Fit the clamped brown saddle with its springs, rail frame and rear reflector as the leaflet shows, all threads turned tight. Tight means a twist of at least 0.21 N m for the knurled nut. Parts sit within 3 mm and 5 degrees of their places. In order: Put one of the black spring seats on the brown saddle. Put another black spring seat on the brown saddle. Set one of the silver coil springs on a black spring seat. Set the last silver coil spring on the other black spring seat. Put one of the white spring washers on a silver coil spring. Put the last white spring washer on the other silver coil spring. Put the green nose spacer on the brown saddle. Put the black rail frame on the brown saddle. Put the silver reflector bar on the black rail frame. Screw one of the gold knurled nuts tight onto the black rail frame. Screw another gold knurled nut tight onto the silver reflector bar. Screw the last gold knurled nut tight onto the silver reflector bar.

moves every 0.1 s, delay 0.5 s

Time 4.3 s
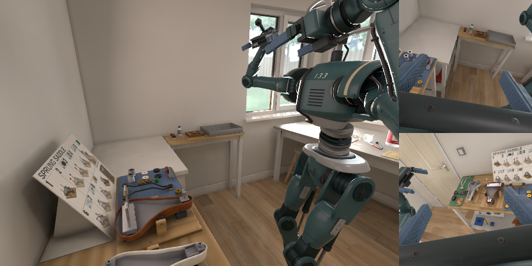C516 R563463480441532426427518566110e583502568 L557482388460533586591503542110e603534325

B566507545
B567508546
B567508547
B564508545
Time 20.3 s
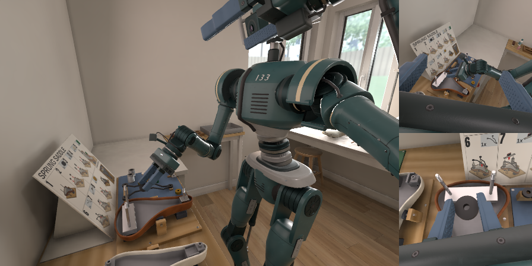C516 R452579383436564457443499582034e513583469 L512482341433533566571502571110e577533298

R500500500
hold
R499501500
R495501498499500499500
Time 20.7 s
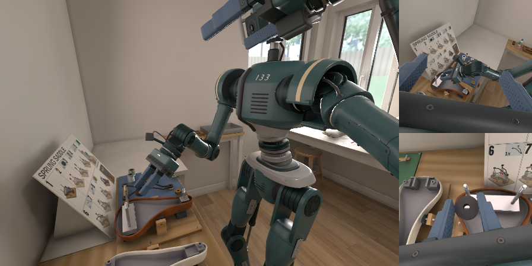C516 R453576372438563453439500579034e510580459 L512482341433533566571502571110e577533298

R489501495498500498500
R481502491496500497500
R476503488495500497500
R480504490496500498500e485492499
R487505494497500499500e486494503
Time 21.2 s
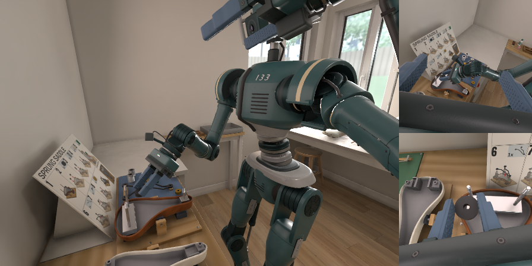C516 R453576371439563453439500579034e510579458 L512482341433533566571502571110e577533298

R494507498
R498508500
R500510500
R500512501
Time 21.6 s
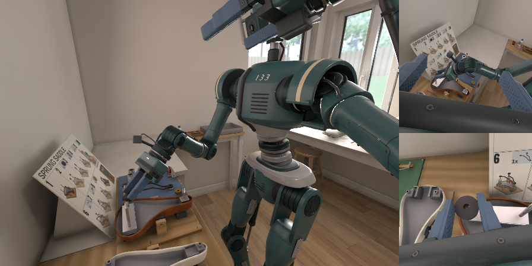C516 R445577367441563450439507579034e506577456 L512482341433533566571502571110e577533298

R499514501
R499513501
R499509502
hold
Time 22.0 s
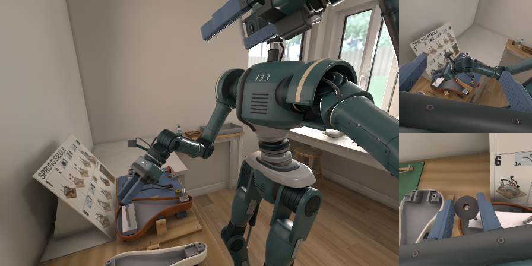C516 R443580366442563448439508579034e503576457 L512482341433533566571502571110e577533298

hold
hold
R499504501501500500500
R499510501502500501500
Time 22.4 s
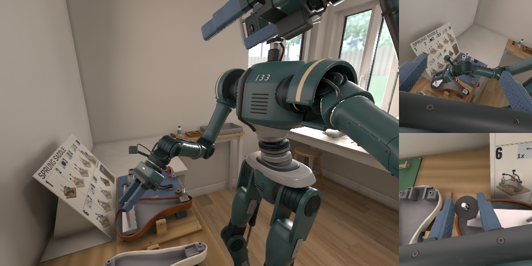C516 R443584366442563448439509579034e504577458 L512482341433533566571502571110e577533298

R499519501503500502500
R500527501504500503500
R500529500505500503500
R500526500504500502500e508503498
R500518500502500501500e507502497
